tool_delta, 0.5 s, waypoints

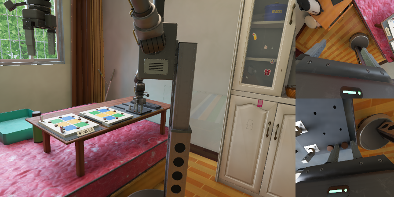R -49 516 1644, 0 100 0, 78 0 -62, 36. L -345 25 688, 0 100 0, 4 0 100, 110. Base. Camera 1337, 1 24 97, 100 -5 0

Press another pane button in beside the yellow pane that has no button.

R500500500500500499464 L500500500 B500500501
